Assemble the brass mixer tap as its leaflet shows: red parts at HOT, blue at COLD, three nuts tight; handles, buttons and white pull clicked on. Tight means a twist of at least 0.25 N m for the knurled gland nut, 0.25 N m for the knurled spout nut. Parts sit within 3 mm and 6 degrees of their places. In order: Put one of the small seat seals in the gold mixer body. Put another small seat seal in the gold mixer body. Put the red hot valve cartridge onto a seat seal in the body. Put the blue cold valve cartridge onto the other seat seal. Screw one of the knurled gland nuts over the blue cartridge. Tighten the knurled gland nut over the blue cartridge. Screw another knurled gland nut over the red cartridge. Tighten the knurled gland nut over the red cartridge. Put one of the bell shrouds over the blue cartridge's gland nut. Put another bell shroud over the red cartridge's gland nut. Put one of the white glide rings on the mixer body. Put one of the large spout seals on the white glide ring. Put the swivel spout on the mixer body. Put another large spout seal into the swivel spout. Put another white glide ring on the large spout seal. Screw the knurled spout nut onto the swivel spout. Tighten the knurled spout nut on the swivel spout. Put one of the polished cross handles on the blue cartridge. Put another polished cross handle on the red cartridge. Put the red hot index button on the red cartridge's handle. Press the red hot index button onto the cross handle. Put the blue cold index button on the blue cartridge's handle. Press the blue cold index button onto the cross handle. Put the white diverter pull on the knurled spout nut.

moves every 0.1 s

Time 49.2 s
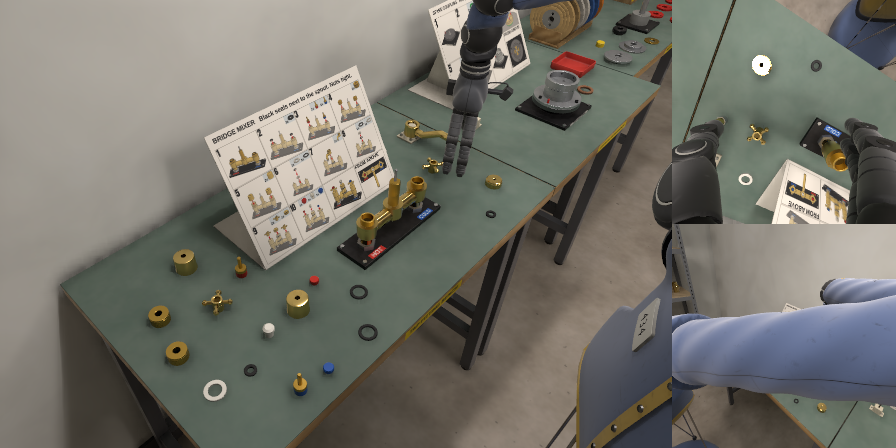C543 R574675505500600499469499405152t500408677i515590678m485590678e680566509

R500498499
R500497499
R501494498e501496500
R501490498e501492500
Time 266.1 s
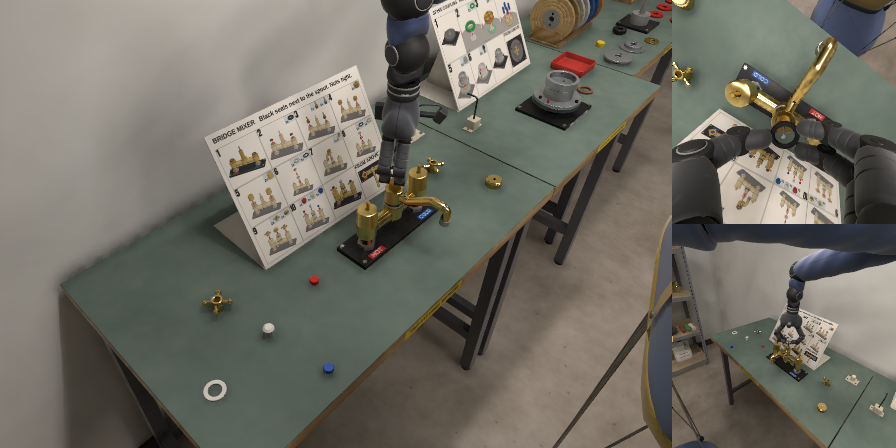C543 R534667470500600500477500403026t500474658i515524660m485523660e617540525

R501510498
hold
hold
hold
hold
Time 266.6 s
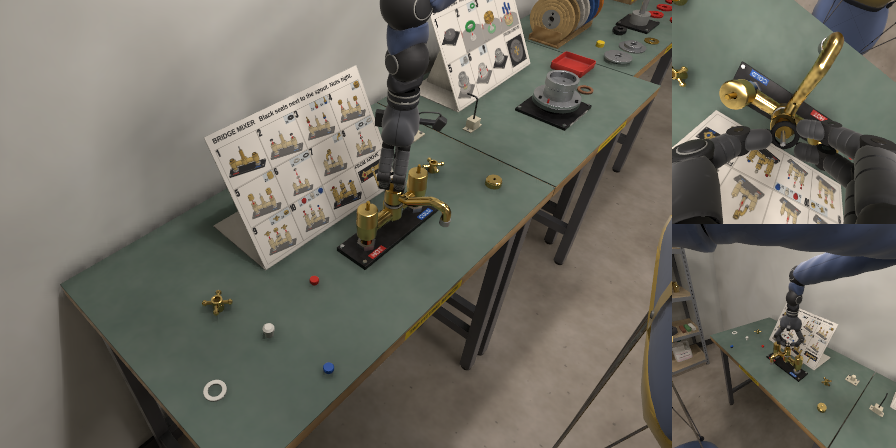C543 R534670469500600500477500403026t500474658i515524660m485523660e616542525

hold
R501498498
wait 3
R500499499
R500501501
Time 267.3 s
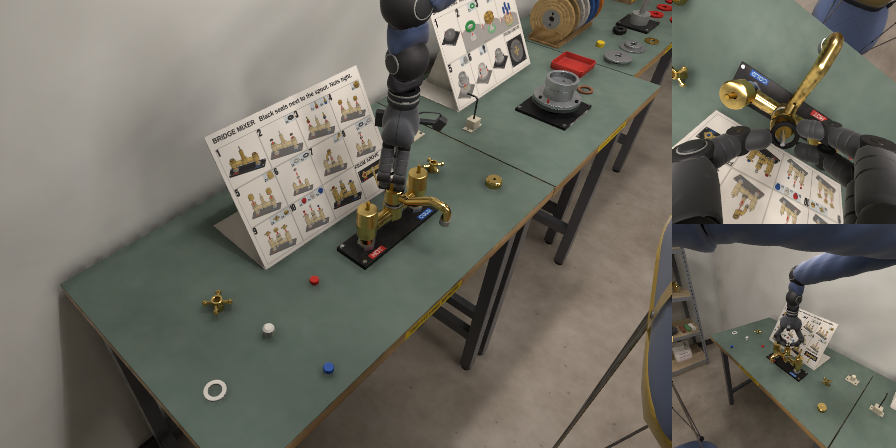C543 R534670469500600500477500403026t500474658i515524660m485523660e616542525

R501503501
R501504499
R501505498
R500505498e499503500
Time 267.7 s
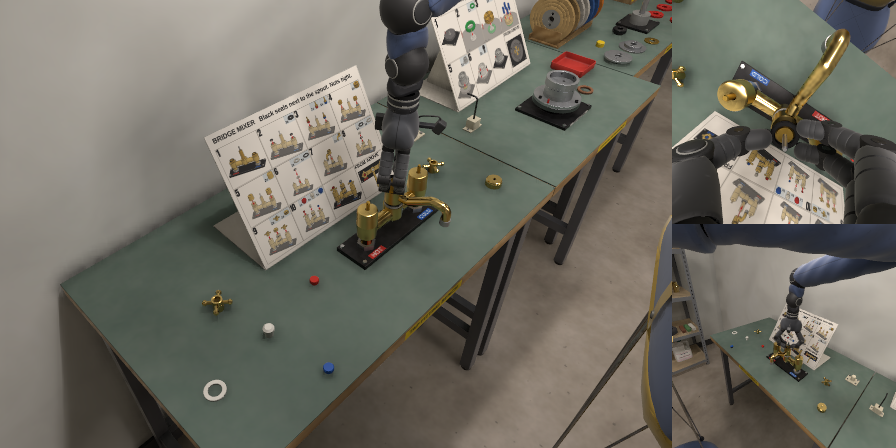C543 R534673470500600500477500403026t500474658i515524660m485523660e616543525

R500506498e499503500
R500507498e500503501
R501507499
R501505499
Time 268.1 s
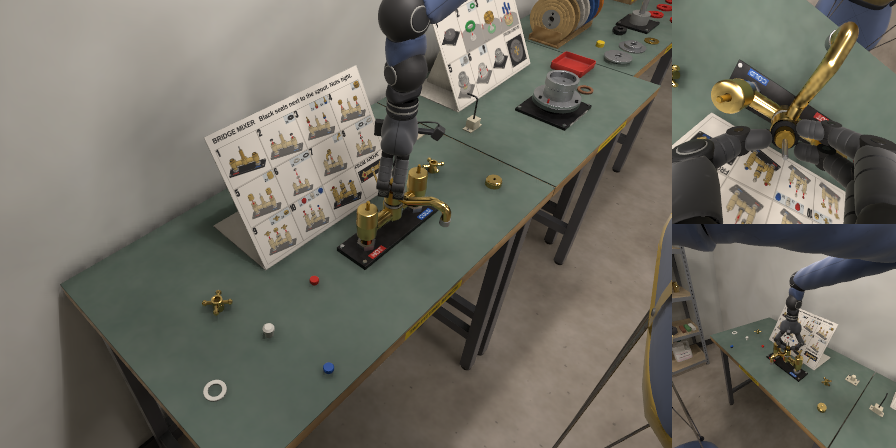C543 R534676470500600500477500403026t500474658i515524660m485523660e615544524

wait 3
Rt500502500m500498500
Rt500501500i500499500m500499500
Rt500499500i500501500m500501500
Rt500498500i500502500m500503500
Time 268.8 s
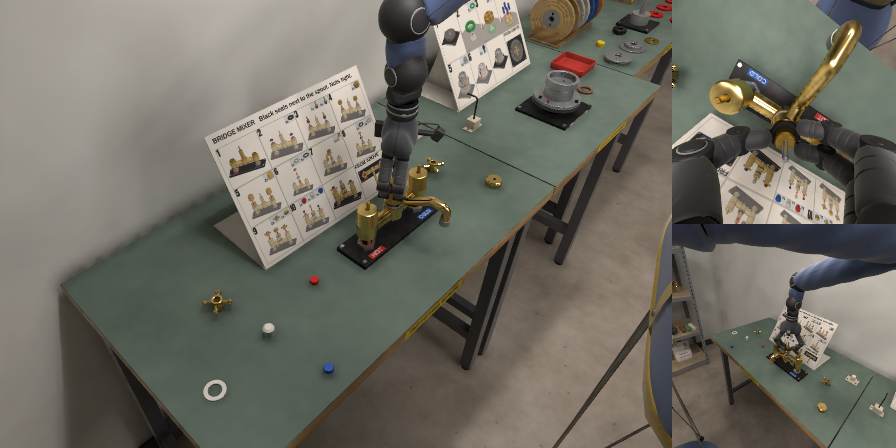C543 R534677470500600500477500403026t500474658i515524660m485523660e615545524

Rt500496500i500504500m500504500
Rt500495500i500505500m500505500
Rt500491501i500509500m500511500
hold
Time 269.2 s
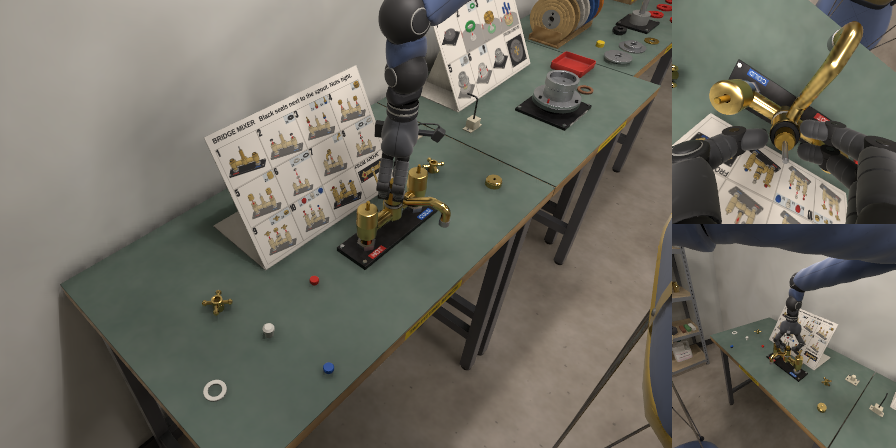C543 R534677470500600500477500403035t500470658i515528660m485527660e615545524

Rt500495500m500506500
hold
R500497498
R500487498
